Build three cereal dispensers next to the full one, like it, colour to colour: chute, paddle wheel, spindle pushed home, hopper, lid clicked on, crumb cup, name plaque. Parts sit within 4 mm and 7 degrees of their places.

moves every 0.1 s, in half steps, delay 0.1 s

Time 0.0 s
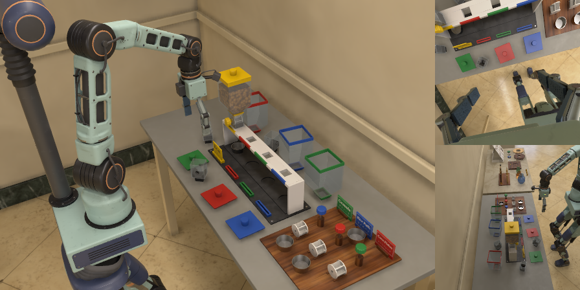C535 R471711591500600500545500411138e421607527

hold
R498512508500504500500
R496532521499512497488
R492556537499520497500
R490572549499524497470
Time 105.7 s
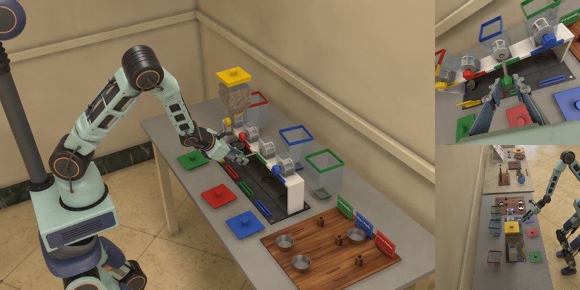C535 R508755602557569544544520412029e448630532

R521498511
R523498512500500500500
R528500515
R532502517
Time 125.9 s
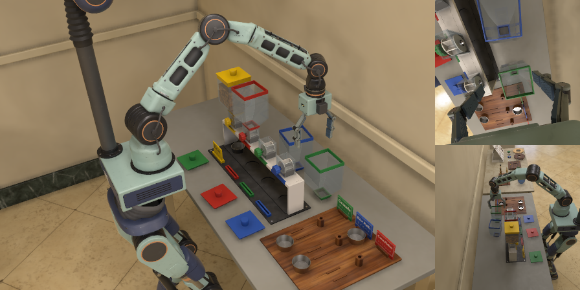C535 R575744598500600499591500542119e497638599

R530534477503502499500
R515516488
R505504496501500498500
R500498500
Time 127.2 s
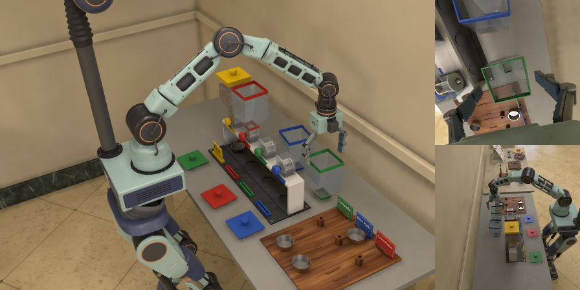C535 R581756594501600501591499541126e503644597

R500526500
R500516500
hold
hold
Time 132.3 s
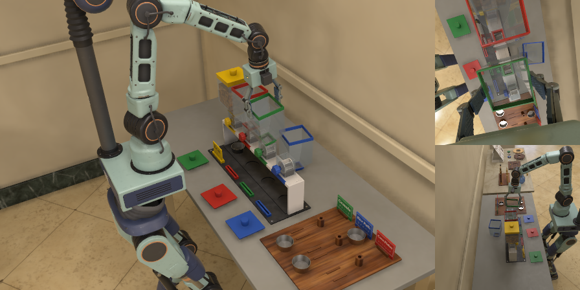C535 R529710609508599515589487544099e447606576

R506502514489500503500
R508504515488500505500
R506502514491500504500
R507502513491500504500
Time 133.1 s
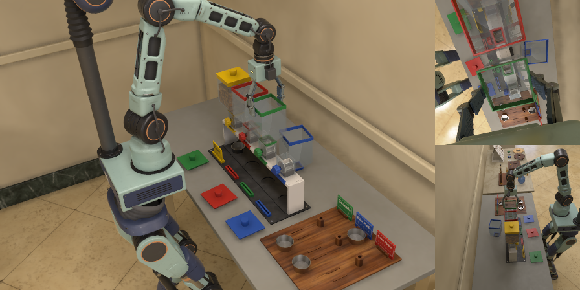C535 R532711614502600502589498545099e455609586

R501500503
hold
hold
hold
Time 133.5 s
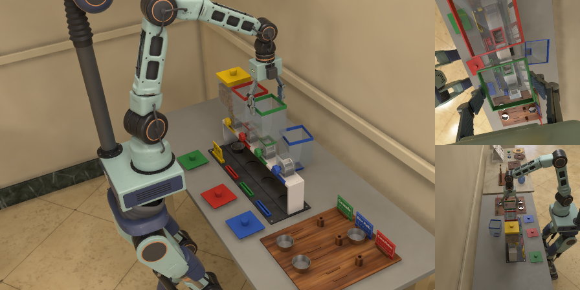C535 R532712615501600501589499545099e455609586

R500500500500500500513
hold
hold
hold
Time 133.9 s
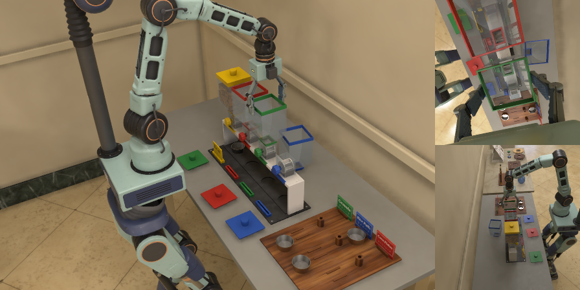C535 R532712615501600501589499545112e455609586

hold
hold
R500488500
R500466500
R504444502501500498500
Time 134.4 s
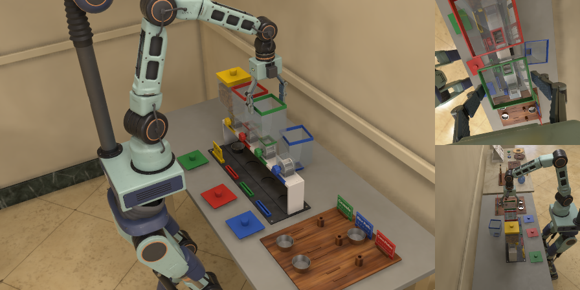C535 R532708615501600501589499545113e454608585

R513430505501500494500
R504430502503500490500
R476436490505502487500
R443452475505502487500
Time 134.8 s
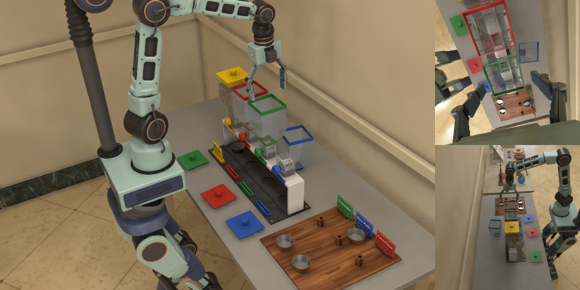C535 R532694615508600503589491545113e447606578

R415472467502504488500
R430486482503506486509e429498416
R469486511507508483500
R522486536508508484500
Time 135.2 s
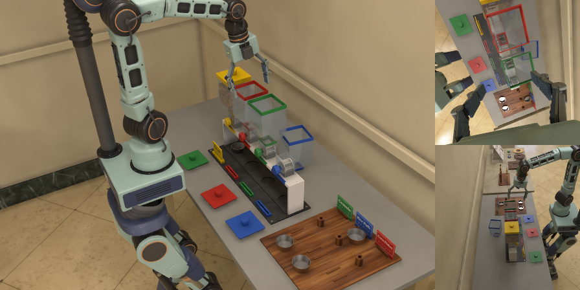C535 R518688612521598507589478540119e431605561

R564492551506506489500
R587494554505504494500
R594494553507504495500
R593492551508504493500
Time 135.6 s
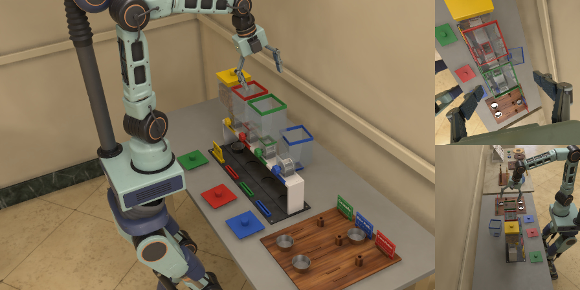C535 R535687623527596510589471535122e441605573

R593492551509504491500
R593498551508504493504
R592506548508504493500
R593512551508502493500
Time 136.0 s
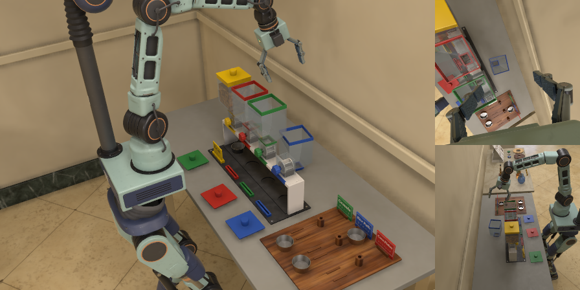C535 R555686634531594514589466530126e454609587

R593516551506502492500
R591526547505502494500
R583544543505502498500
R571562537
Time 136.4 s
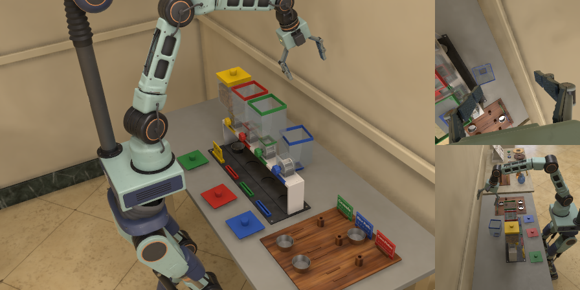C535 R574692644534593517589463528126e471617599

R553578528501502503500
R521586511497502510500e544542532
R488594494494500515500e524528524
R463592481492500516500
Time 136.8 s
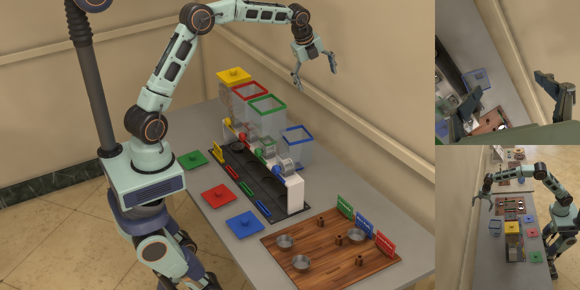C535 R580711647527595515591470528126e481626606

R454592476491500518500
R454592476490500520500
R455594474490500520500
R455592474490500520500
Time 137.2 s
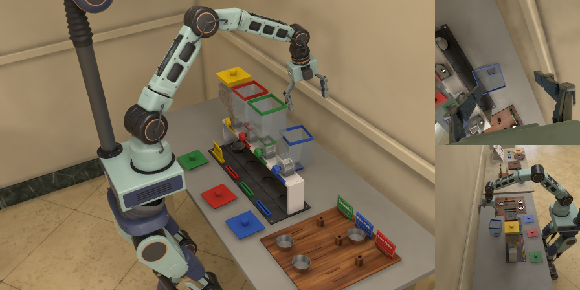C535 R570731642513599507594485529126e484630608

R456590477491500518500
R463576481492500516500
R472554485492500512500
R482534491496500507500
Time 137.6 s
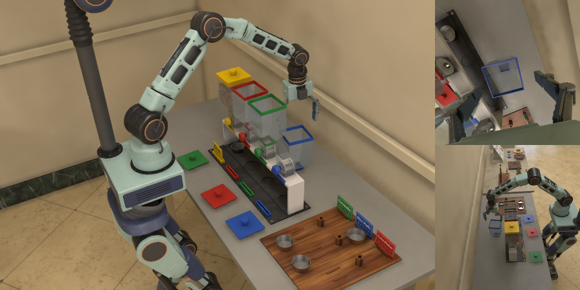C535 R562748638502600501595498530126e488635611

R492514498498500504500
hold
hold
hold
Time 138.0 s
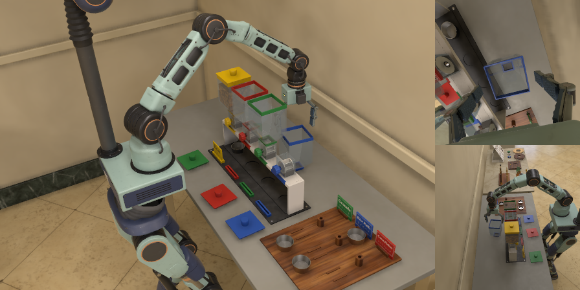C535 R561750637500600500595500530126e489636611

R500514500
R502528501
R502534501e506516510
R500534500501500498500e505514512
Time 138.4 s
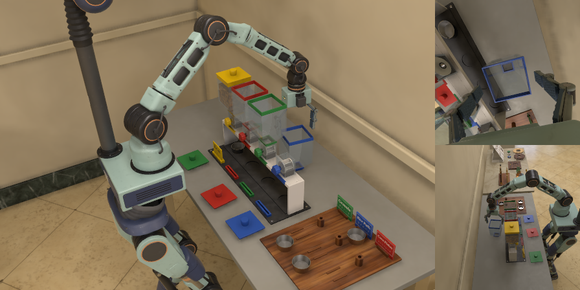C535 R561754637500600500596500530126e490639612

R498532499
R501526498
R503514499
R500506500
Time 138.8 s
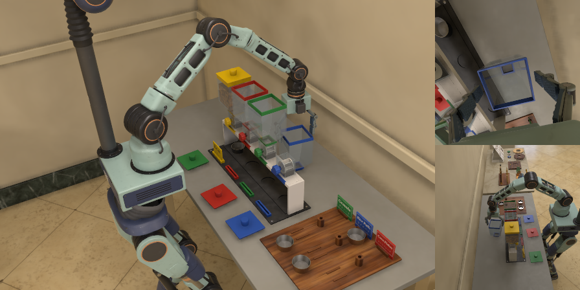C535 R561760637501600500595499530126e492641613

hold
R500498500500500500468
R500498500
hold
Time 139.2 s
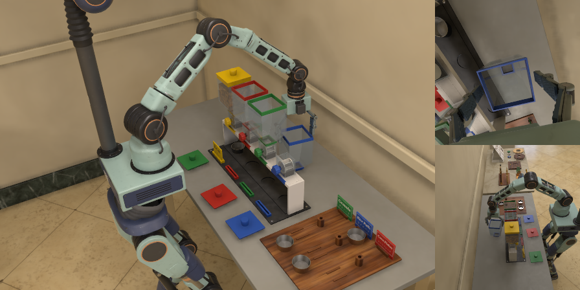C535 R561760637501600500595499530115e492641613

hold
hold
hold
hold
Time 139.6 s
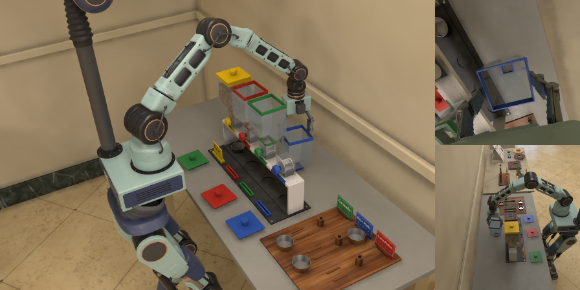C535 R561760637501600500595499530099e492641613

R500500500500500500493
R500500500500500500504
hold
hold
hold
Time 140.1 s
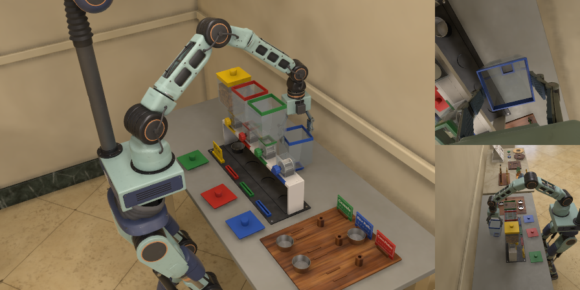C535 R561760637501600500595499530099e492641613

hold
R500476500
R500448500
R502418496500502500500
R501400494500504500500
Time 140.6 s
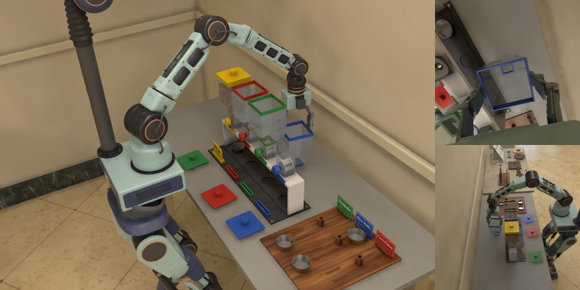C535 R561750637501600500596499529099e489636611

R501392494500506500500
R501390494502506501500
R501392494502504501500e474472484
R502392492500504500500
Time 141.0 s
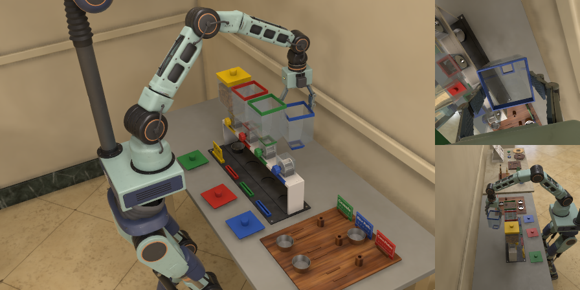C535 R561726635500600501597499525099e483628607

R501394494500506500500
R502392492500506500500
R503394486500508500500
R502394483503512499500
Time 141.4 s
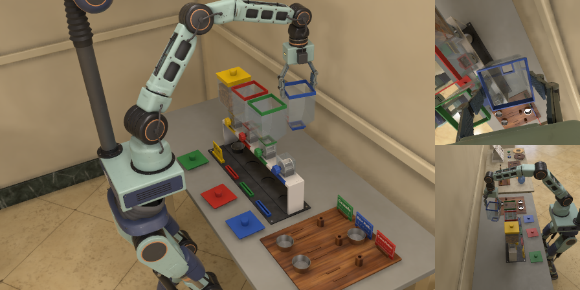C535 R562703633500600501598499521099e479624603

R500396482503514499500
R501396480502514501500
R501400476502518501500
R501408467503526499500
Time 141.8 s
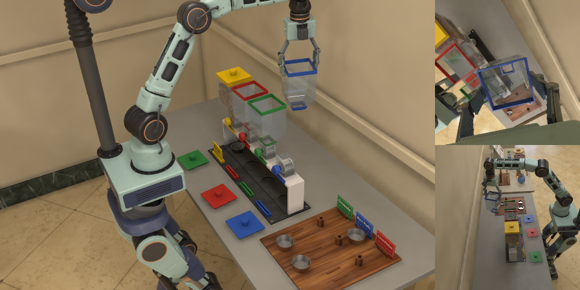C535 R562680629501600503600499509099e479622599

R498422456503532499500
R496436451504534500500
R494446450504534500500
R493452449504536502500
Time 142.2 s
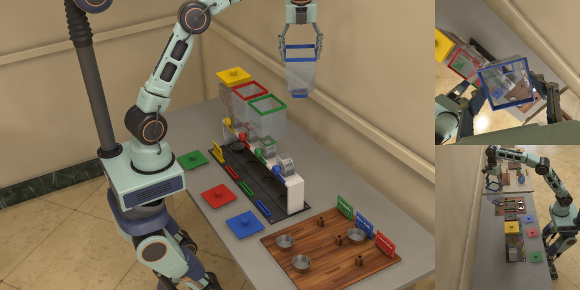C535 R561665619502600505599499484099e478620594

R488464449504536502500
R488478449504536502500
R484488449504536500500
R481496450504536500500
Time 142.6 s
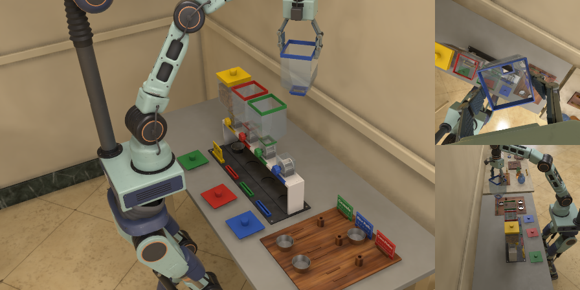C535 R559660607503600508590501457099e474616589

R478502450504536502500e464480486
R478506450504536502500
R477516454504534502500
R471526451504536502500
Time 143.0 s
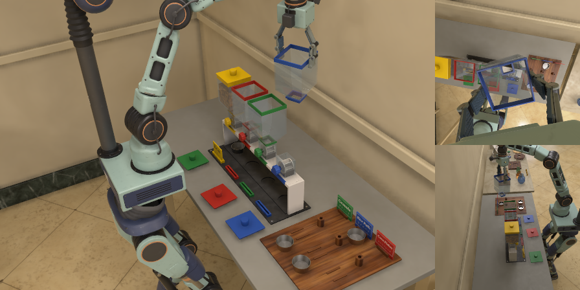C535 R554662596504599511575504434099e465611585

R470542453504536502500
R469560455504534502500
R471578460504530502500
R476590467504526502500
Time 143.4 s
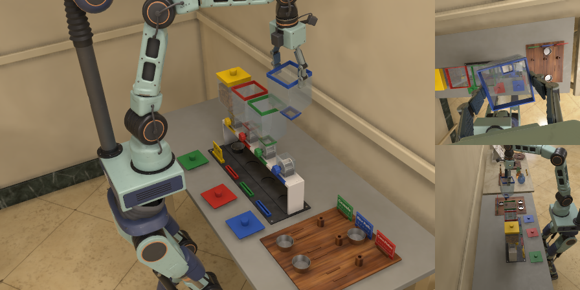C535 R547675587506599513555507417099e455608579

R482598477502518501500
R488600485501512503500
R491588491499508502500
R495576493500506500500
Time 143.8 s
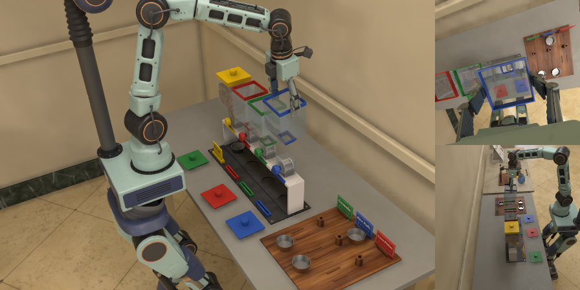C535 R544697583506599513545509411099e454607578

R496556498
R498542499
R500522500
hold
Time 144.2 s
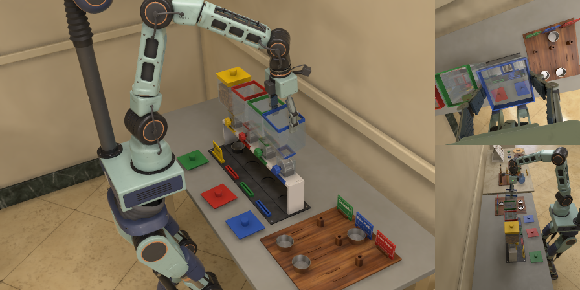C535 R544707582507599513544509411099e457608579

hold
hold
hold
R500504500
R500512500
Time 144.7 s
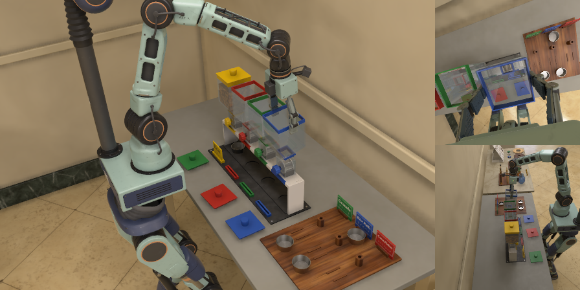C535 R544707582507599513544509411099e457608579

R500512500
R498508499
R496504495
R497502492
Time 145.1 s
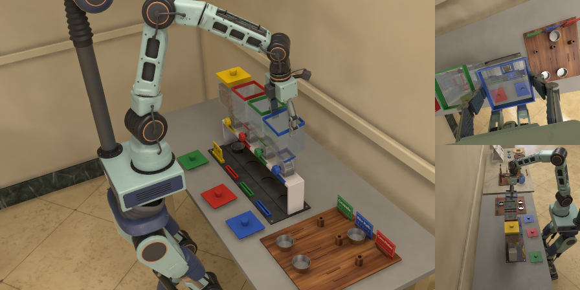C535 R544709582507599513544509411099e457608579

R499500493
R499502497
R502502505495500502500
R506502514491500504500
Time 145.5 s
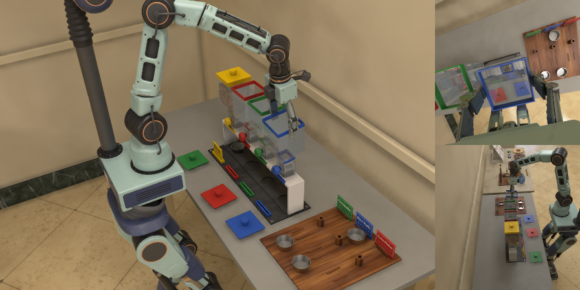C535 R544710582507599512544508411099e458608580

R508502515490500506500
R506502514491498504500
R506502514492500503500
R506502514491500504500
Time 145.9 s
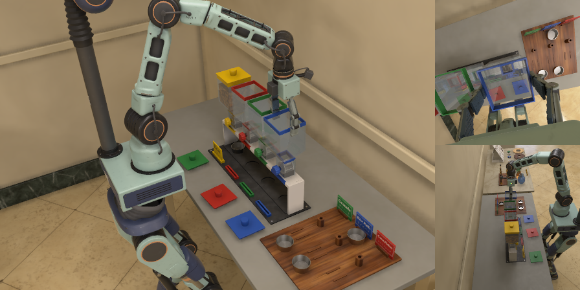C535 R545710585503600505544503410099e461610584

R507502513493500505500
R505502512494500503500
R502502505
hold
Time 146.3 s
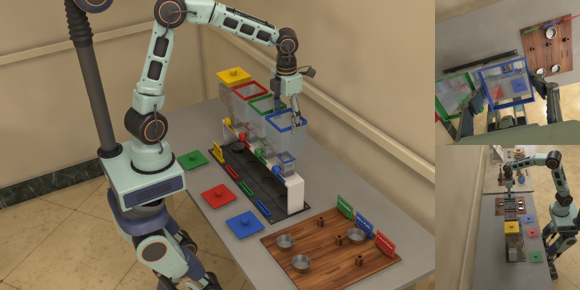C535 R546711587500600500544500410099e464611587

R500500500
hold
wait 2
R500500500500500500510
hold
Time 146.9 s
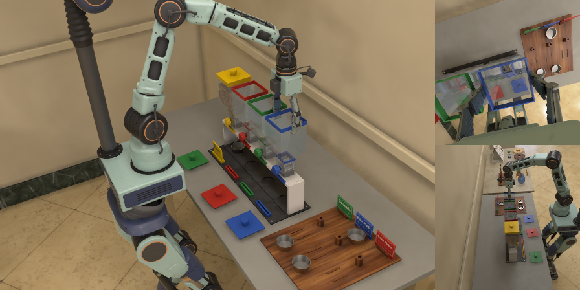C535 R546711587500600500544500410099e464611587

hold
hold
R500490500
R500472500
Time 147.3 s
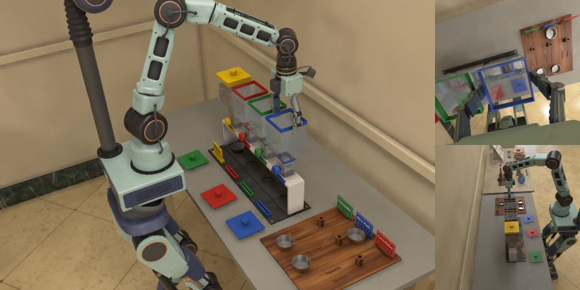C535 R546711587500600500544500410110e463611587

R498456499
R498446499
R500446500
R502454501
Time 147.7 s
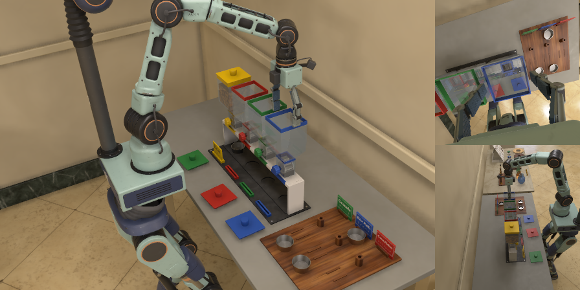C535 R546701587501600500544500410110e460610584

R502472501
R500490500
hold
R500500500
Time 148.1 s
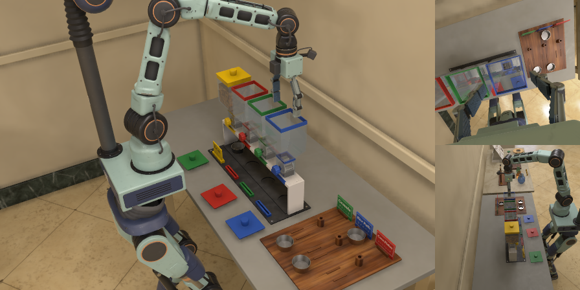C535 R546696587500600500544500410109e460610584

hold
B498498500
B495494500
B490488500
B485482500
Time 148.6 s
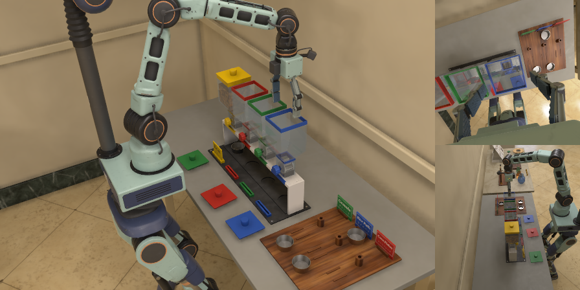C535 R546696585500600500544500410110e459610581

B481476501
B477471501
B475468501
B473466500
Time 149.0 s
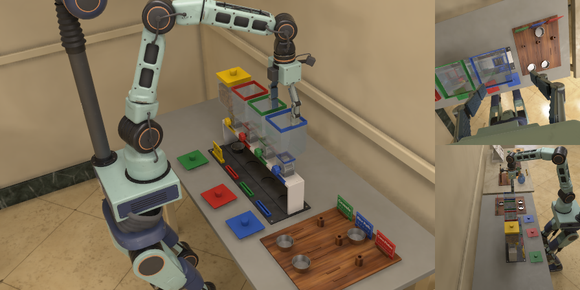C535 R543696572500600500545500411110e456610566

B473465500
B473466501
B475469501
B477472501
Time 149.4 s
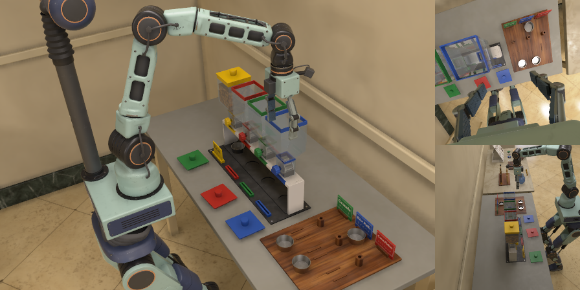C535 R539696553500600500545500411110e452610547

B481476500
B485481500
B490488500
B495494500
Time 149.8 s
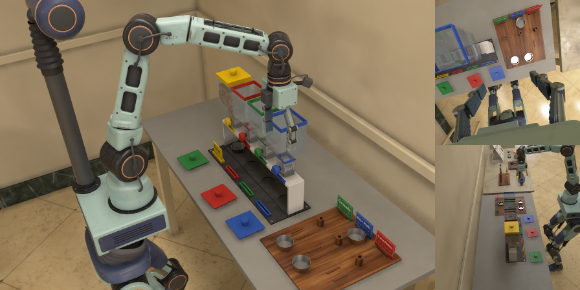C535 R536696541500600500545500411110e449610536

hold
hold
hold
hold
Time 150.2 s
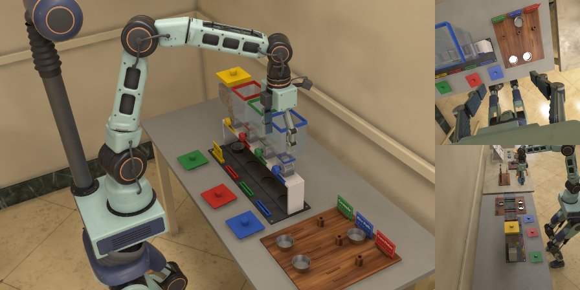C535 R536696540500600500545500411110e449610536

R500504500
R493522505498500499500
R484544510496500500495
R476570515494500499500
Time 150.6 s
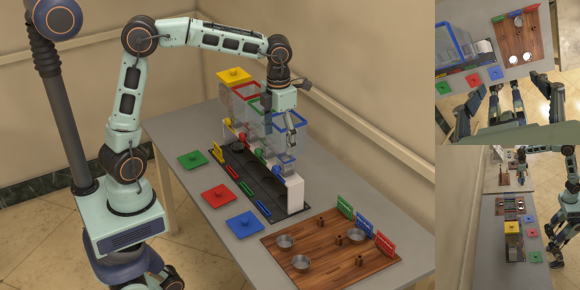C535 R535699541500600499545499411110e449610537

R473586517494502499484
R467594519494502499500
R467594519496500498483
R467596519496498498500
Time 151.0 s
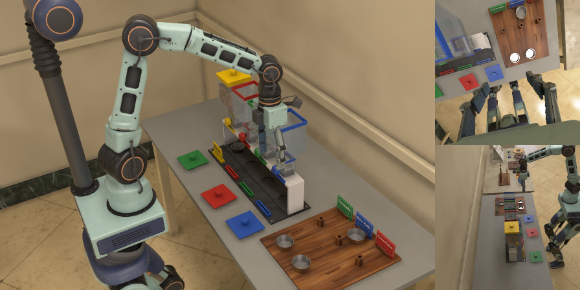C535 R528719544501600494544495410092e450610540

R467596519496498498482
R467596519
R467596519500500500484
R467596521502498501500
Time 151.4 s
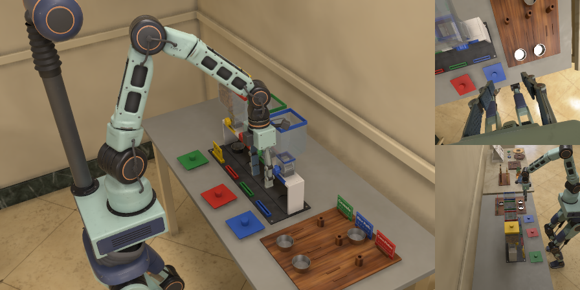C535 R521740549502600492545492411068e455614546

R467594521504498502500
R467594519504498500500e541532533
R467594519506498501500e546536529
R469592520506498501500
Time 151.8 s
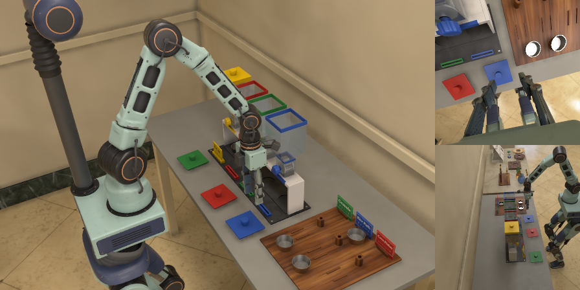C535 R514762553501600494546495411060e464621554

R470588518508500502494
R476568515508500502500
R484546510
R491524504503500499500
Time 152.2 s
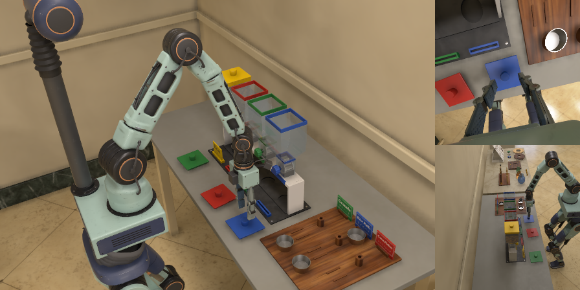C535 R508779557499600499546499411054e475628555

R496506503
hold
hold
hold
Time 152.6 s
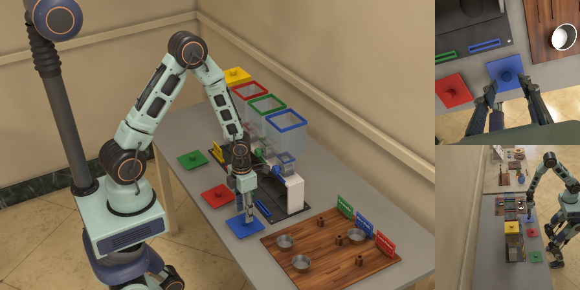C535 R507781557500600500546500411054e475629554

hold
hold
hold
R502500501
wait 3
R500514500
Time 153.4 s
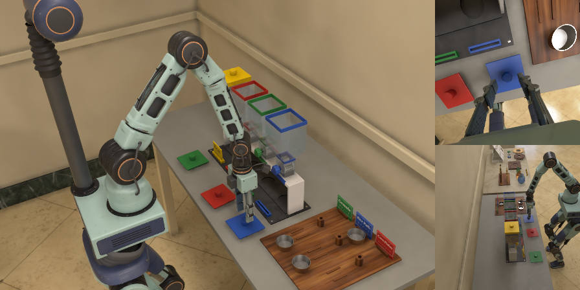C535 R508780557500600500546500411054e476629554

R502528501502498501500
R501534503
R500532500
R500530500
